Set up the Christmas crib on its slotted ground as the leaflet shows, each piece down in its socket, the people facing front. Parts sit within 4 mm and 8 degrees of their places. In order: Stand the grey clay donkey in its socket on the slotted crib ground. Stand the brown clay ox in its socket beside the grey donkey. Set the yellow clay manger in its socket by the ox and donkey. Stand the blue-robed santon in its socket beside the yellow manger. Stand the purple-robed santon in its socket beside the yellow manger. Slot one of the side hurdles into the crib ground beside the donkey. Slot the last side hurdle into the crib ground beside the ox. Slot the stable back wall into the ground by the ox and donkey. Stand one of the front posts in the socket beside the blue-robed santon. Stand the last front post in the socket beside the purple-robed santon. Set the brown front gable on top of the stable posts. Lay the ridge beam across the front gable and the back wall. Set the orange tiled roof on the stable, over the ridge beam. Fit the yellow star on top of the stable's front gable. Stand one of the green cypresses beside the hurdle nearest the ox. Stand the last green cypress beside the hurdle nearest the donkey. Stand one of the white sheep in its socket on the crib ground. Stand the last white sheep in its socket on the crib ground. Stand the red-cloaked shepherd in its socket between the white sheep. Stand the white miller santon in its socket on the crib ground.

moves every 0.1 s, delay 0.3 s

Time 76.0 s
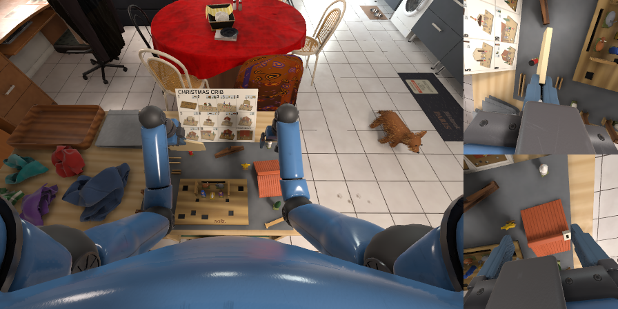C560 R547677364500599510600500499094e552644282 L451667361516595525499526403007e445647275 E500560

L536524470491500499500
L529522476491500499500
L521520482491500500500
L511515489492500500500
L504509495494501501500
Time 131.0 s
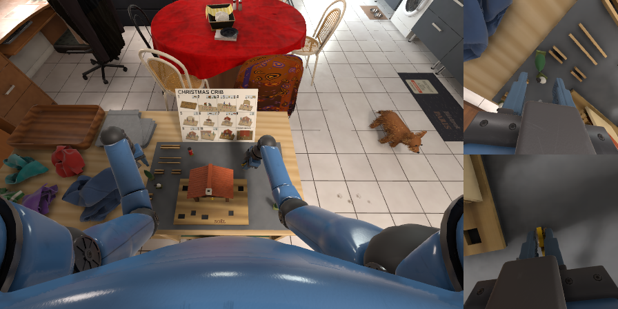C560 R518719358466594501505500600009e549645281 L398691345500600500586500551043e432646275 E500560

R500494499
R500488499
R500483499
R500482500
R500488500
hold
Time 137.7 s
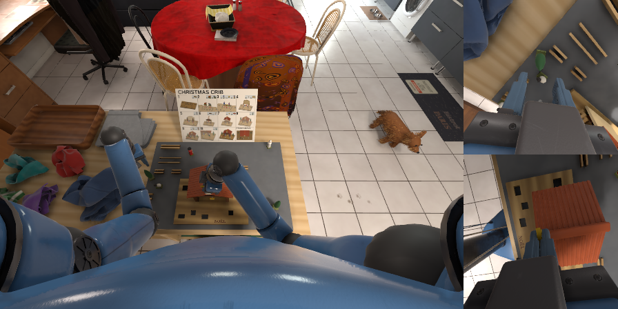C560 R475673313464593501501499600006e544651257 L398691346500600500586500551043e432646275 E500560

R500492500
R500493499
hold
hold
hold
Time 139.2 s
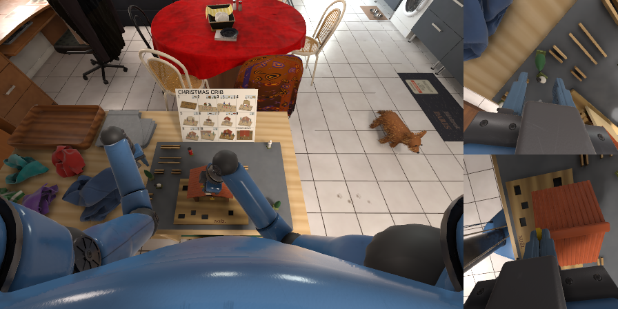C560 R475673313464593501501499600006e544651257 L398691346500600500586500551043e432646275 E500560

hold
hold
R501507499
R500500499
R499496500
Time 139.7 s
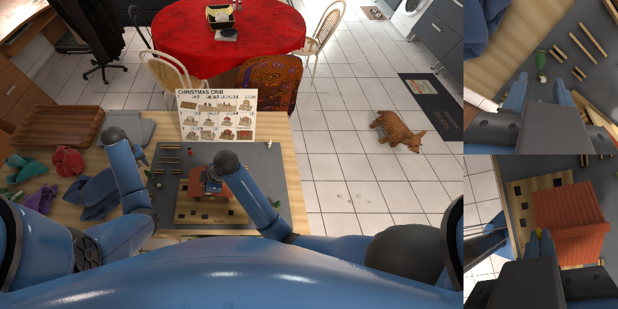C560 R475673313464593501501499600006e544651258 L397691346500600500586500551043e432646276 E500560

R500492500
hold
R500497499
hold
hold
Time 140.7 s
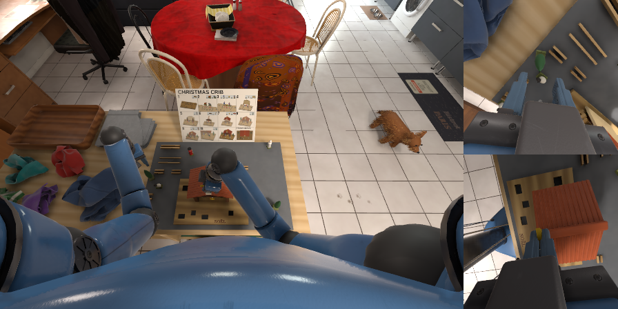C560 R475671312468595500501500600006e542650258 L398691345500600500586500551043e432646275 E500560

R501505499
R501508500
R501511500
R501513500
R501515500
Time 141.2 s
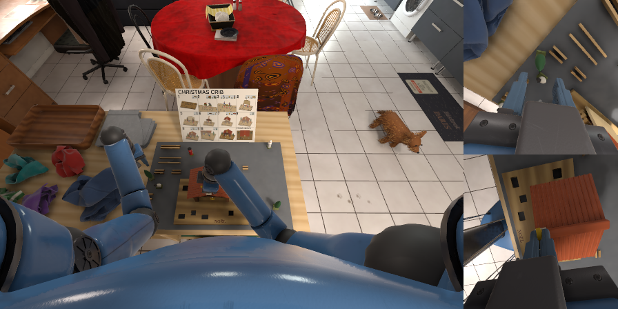C560 R476673312475597501501499600006e541650260 L398691345500600500586500551043e432646275 E500560

R501516500
hold
hold
R501508500
R501500500
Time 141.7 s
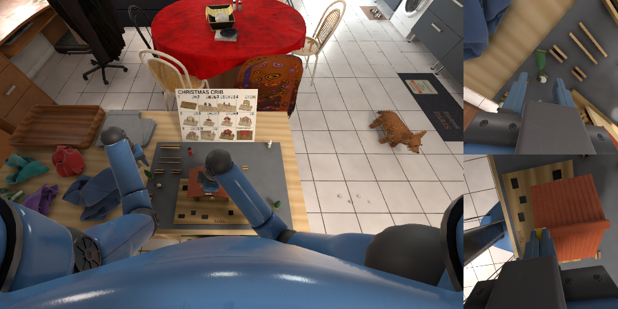C560 R475674313473596501501499600006e541650260 L397691346500600500586500551043e432646276 E500560

R500495501
R499492500
R500494499
hold
R501499499
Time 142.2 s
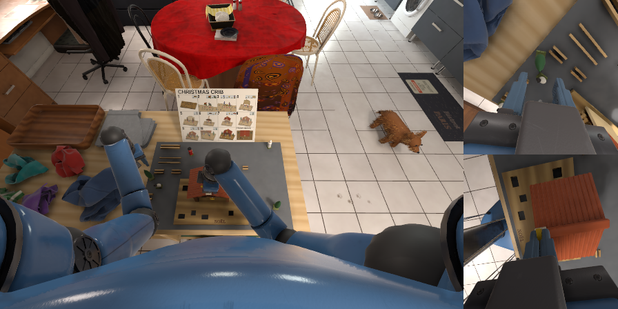C560 R476672312475597500501500600006e540650259 L398691345500600500586500551043e432646274 E500560

hold
hold
R501503501500499498500
R502504500500499497500
R501504499500500498500
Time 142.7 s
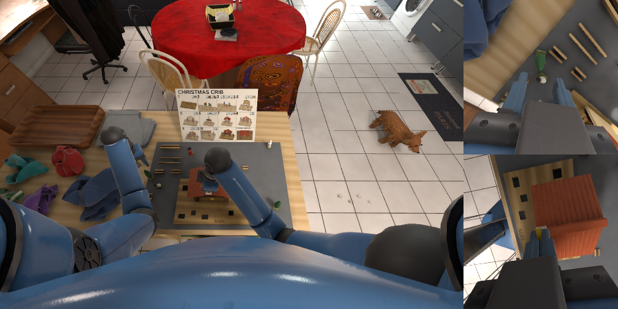C560 R476671312475597500501500600006e540650260 L398691345500600500586500551043e432646275 E500560

R500504499
R500504499
R500505500
R500506500
R500507500
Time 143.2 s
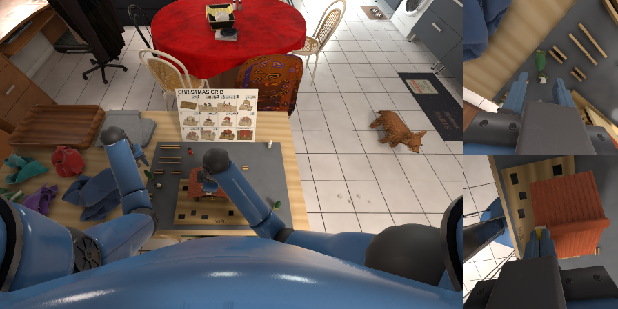C560 R476673312478598500500500600006e540650260 L398691345500600500586500551043e432646275 E500560

R500506500
R500505500
R500503500
hold
R500503500
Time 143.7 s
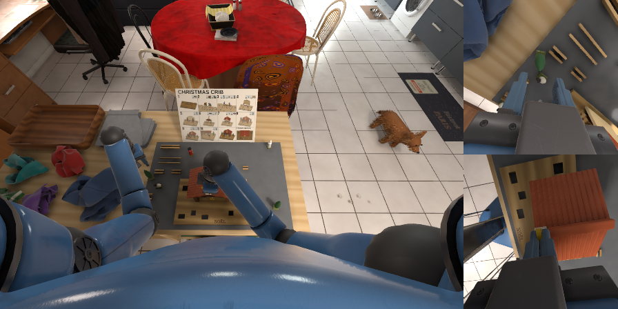C560 R476676312478598500500500600006e540650259 L398691345500600500586500551043e432646275 E500560

hold
R500503500500500499510
R500503500500500499508
hold
hold
hold
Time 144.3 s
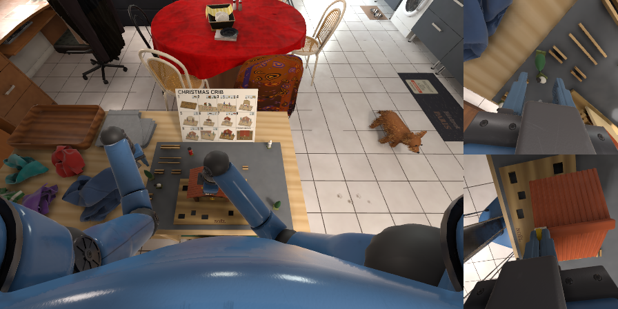C560 R476676312478598501500499600006e540650259 L398691345500600500586500551043e432646275 E500560

hold
R500498500500500501506
R500494500
R500490500500500502512
R500484500500500506500
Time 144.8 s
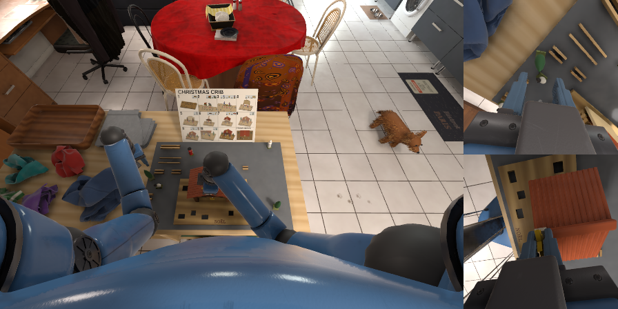C560 R476677312479598500500500600014e541650259 L398691345500600500586500551043e432646275 E500560

R502480500500500510515
R508478500500500512500
R515480499500502512513
R529495499500513505500
R542511500499526496500
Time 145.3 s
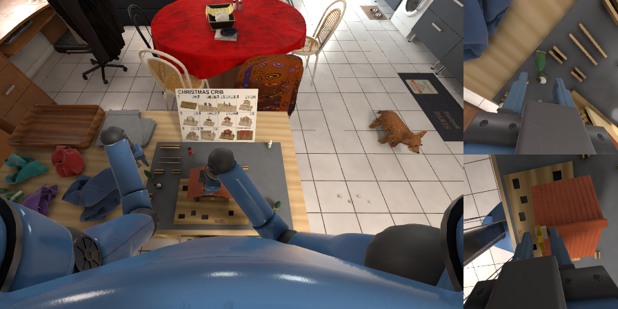C560 R477670312470595500500500600030e542650258 L398691345500600500586500551043e432646275 E500560

R549518499498533492500
R551519498497534492500
R553519498496534492500
R554519498495535492500
R553519498494535492500
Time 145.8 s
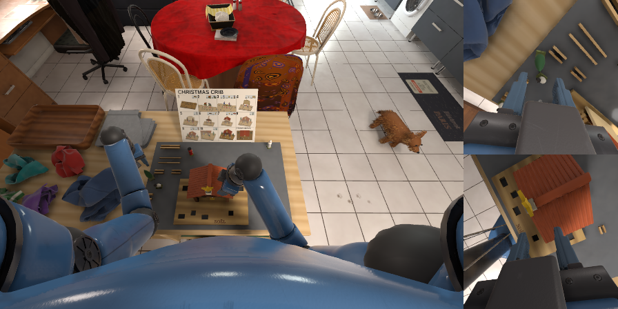C560 R492669312466593509527500596043e553652247 L398691345500600500586500551043e432646275 E500560

R553519497493535493500
R553520495492535495500
R552519495492535496500
R550518495491534496500
R548518495491532497500
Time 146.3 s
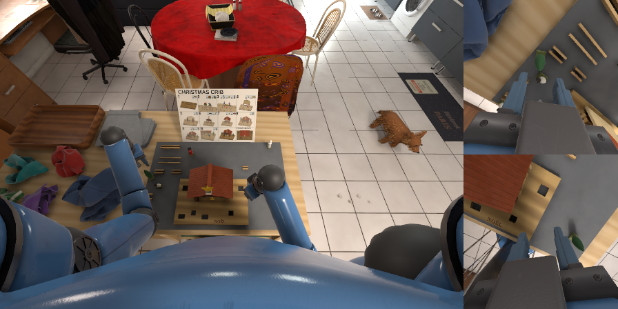C560 R524680310490598515584501554043e559651233 L398691345500600500586500551043e432646275 E500560

R539514496493527498500
R527510497495519499500
R514506498498510499500
R505502499
hold
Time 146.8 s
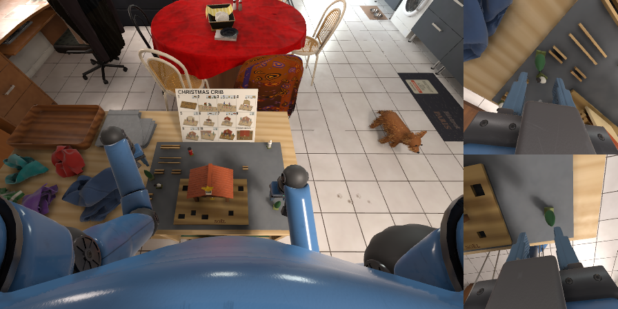C560 R549689307499600502600501496043e555650229 L398691345500600500586500551043e432646275 E500560

hold
L499510500
L498521500
L498529500
L498533500
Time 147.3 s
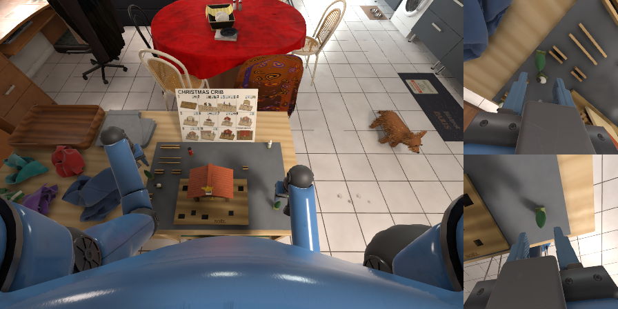C560 R553691307500600501599500487043e554650229 L398691345500600500586500551043e432646275 E500560

L499533500
L500531500
L500525500
L500517500
L500508500
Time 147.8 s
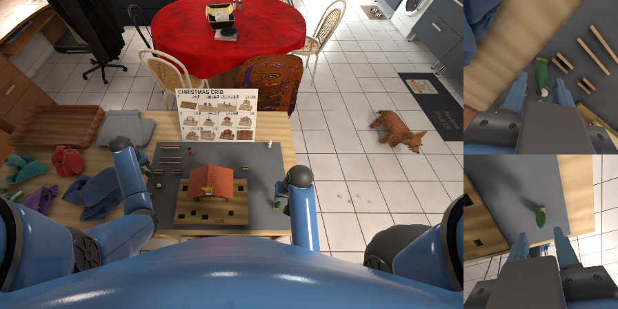C560 R553691307500600501599500487043e554650229 L397707345500600499586500551043e432646274 E500560

L500502500
hold
L500500500500499500460
L500500500500499500460
L500500500500500500460
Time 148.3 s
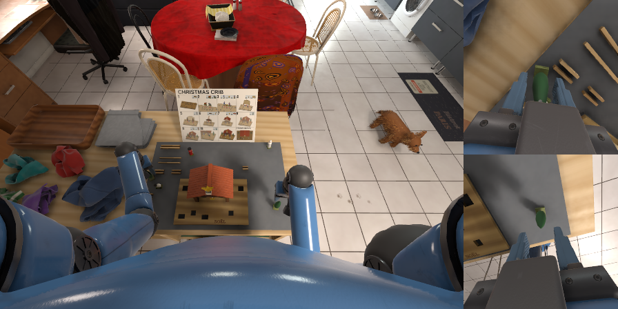C560 R553691307500600501599500487043e554650229 L397715345500600500586500551043e432646274 E500560

hold
hold
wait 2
L500499500500500500463
hold
hold
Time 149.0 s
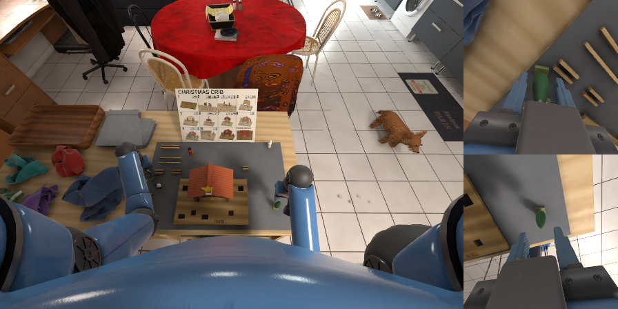C560 R553691307500600501599500487043e554650229 L397715346500600500586500551037e432646275 E500560

L500499500
L500494499
L501488499
L500483500
L500482500
L500488500
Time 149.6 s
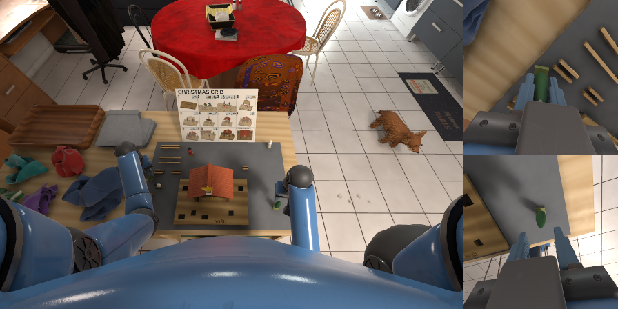C560 R553691307500600501599500487043e554650229 L397714345500600500586500551023e432646274 E500560

hold
hold
hold
L503495499500502500500
L507492498500504500500
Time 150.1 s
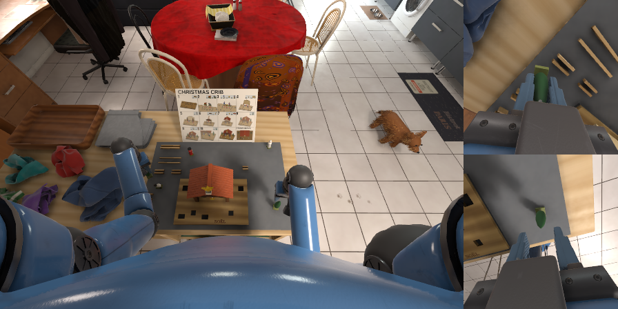C560 R553691307500600501599500487043e554650229 L397707345500600500586500551023e432646274 E500560

L513492496500505500500
L520494493500506500500
L533497489500510500500
L544499485500514500500
L549500483501516500500
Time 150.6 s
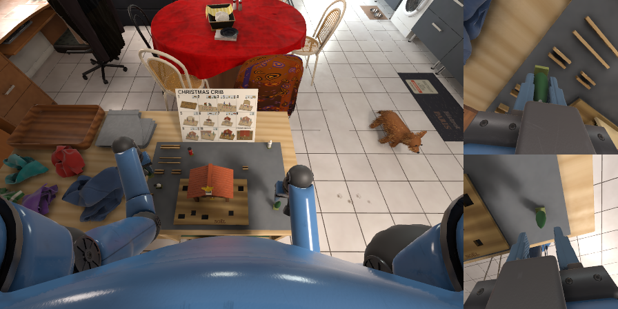C560 R553691307500600500599500487043e554650229 L401705344500600500589500546023e434647272 E500560

L550500483501516499500
L550501483500516499500
L547502484500516500500
L540505487500514500500
L531507490500510499500
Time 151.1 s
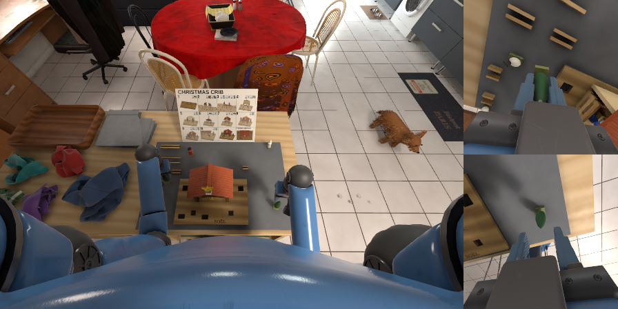C560 R553691307500600501599500487043e554650229 L426704336499600501598500520023e443651259 E500560

L518508494500506499500
L508507498500504499500
L502504500
L500501500
hold
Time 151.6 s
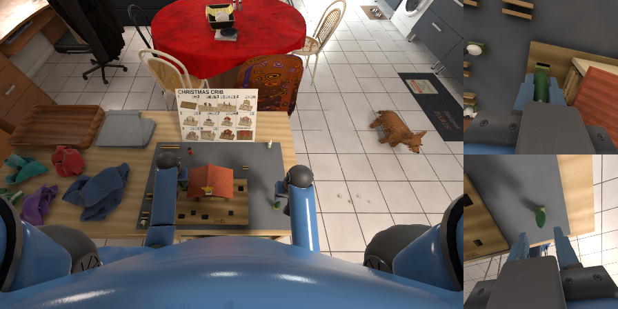C560 R553691307500600501599500487043e554650229 L442707330500600501600500500023e446652249 E500560

hold
L501502500500500501500
L501504500
L500505500
L500505500
L500505500
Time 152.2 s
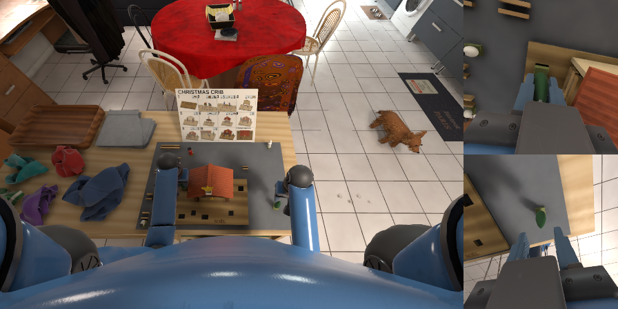C560 R553691307500600501599500487043e554650229 L443709330500600501600500499023e446652249 E500560

L500505500
L500505500
L500504500
L500502500
hold
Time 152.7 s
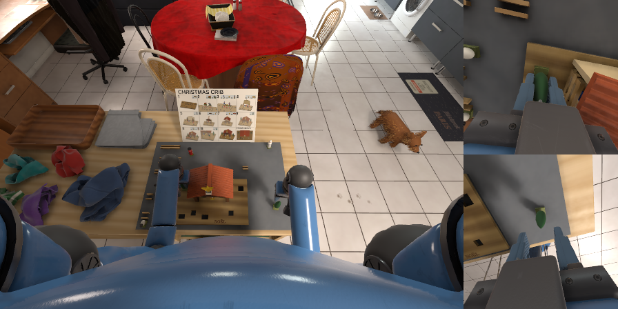C560 R553691307500600501599500487043e554650229 L443712330499600501600501499023e446652249 E500560

hold
L500502500500500500510
L500502500500500500506
hold
hold
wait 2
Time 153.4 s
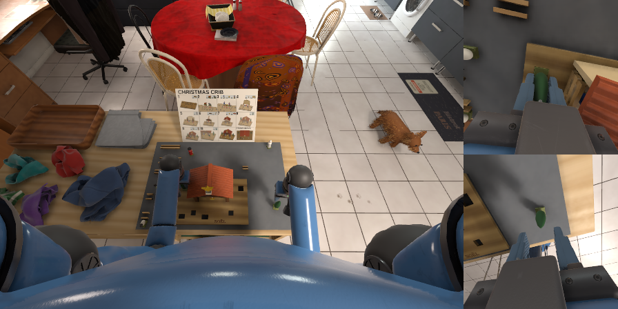C560 R553691307500600501599500487043e554650229 L443713330499600501600501499023e446652250 E500560

L500493499
L500482499
L500470500500499500500
L500459500500498500500
L498462501500496500507
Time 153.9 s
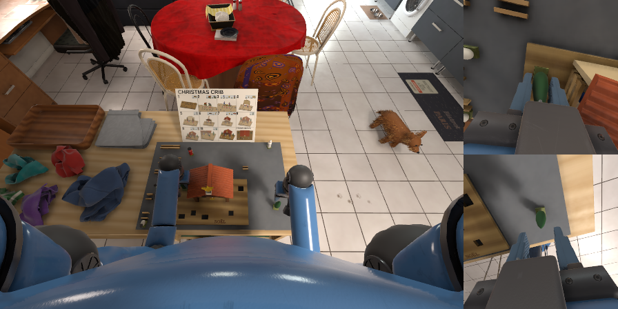C560 R553691307500600500599500487043e554650229 L443711329499600501600501499029e446652249 E500560

L496477501499492500500
L492489501499486500500
L486492501500481500500
L479494502500476500500
L473497503500469500500
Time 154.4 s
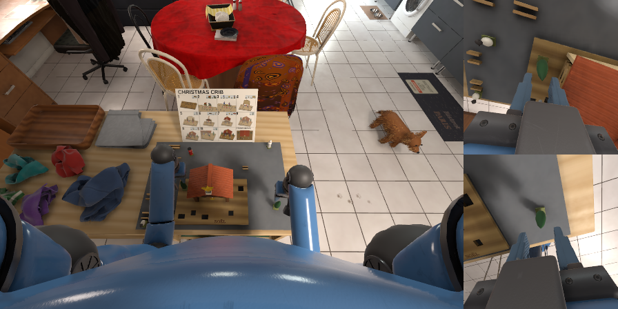C560 R553691307500600501599500487043e554650229 L442694330499600501600501509029e446652251 E500560

L470503503500464500500
L469509503500462500500
L470513503500462500500
L472516503500463500500
L474519502500463500500
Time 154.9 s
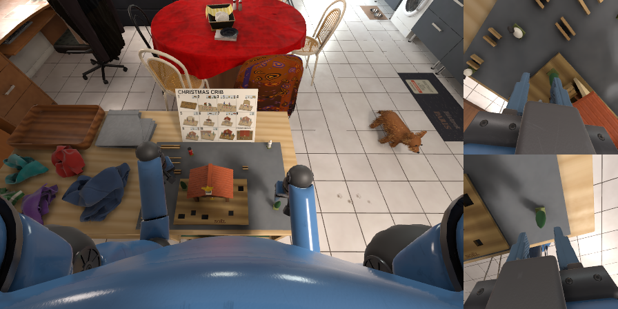C560 R553691307500600501599500487043e554650229 L428694331499600500579500562036e444652254 E500560

L476520502500463500500
L479518502500467500500
L484515502501474501500
L490509501501484501500
L496503500500493500500
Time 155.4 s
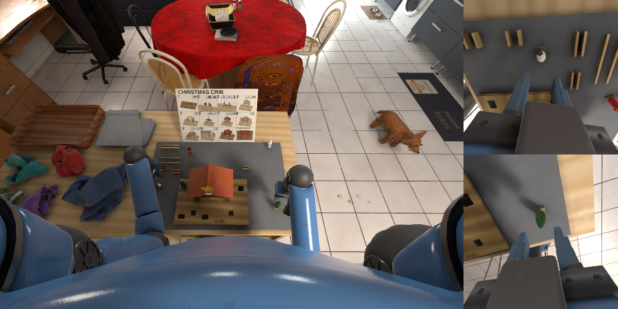C560 R553691307500600501599500487043e554650229 L413704333500600499519501598036e442651258 E500560

L499500500
hold
hold
R500509499499500500500
R500520498
R500529498
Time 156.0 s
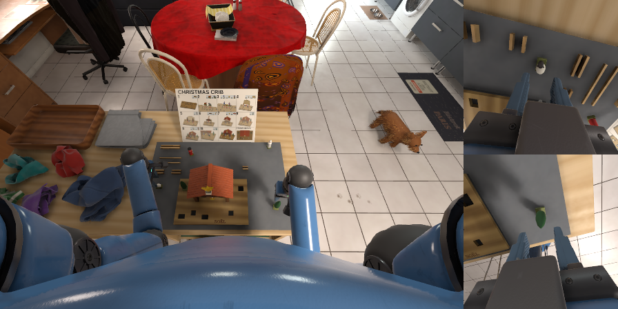C560 R553691307500600501599500487043e554650229 L410707334500600500498500600036e440651260 E500560

R500533499
R500533500
R500531499
R500525499
R500517500
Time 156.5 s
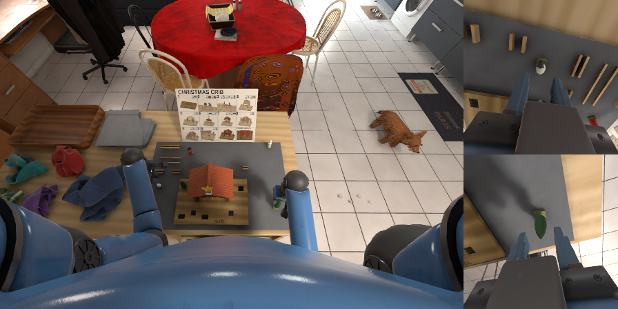C560 R553703306500600499599500487043e554650227 L410707333500600500498500600036e440651260 E500560

R500508500
R500502500
R500500500
R500500500500500500460
R500500500500500500460
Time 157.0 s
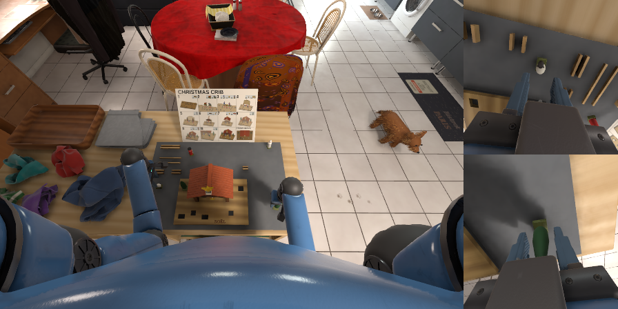C560 R553715306500600499599500487043e554650227 L410707333500600500498500600036e440651260 E500560

R500499500500500500460
hold
R500500500500500500470
hold
R500499500
R500494500
